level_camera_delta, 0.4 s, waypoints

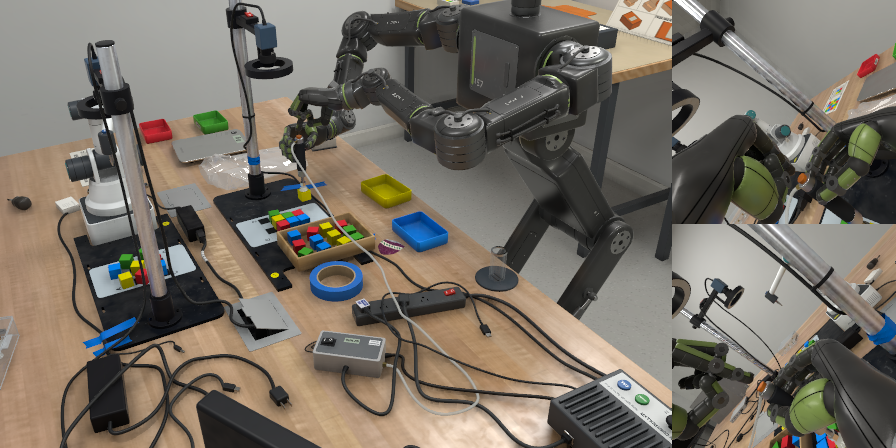R -120 669 1502, 2 -2 -100, -100 -3 -2, 18, tips 15 28 125, 21 61 126, 4 60 126, -13 59 122, -28 57 109. L -115 618 1491, -56 83 2, 77 53 -35, 0, tips 21 -44 80, 17 -46 124, 6 -44 74, -10 -40 66, -22 -39 60. Base. Camera 846, -2 51 86, 100 5 0

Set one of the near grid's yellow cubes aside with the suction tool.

R508504506499503500485t498514496i500494498m500496498r500497499l500501500 L507504506500500500500t500500500i499498501m500500500r500500500l501501501 B500500500
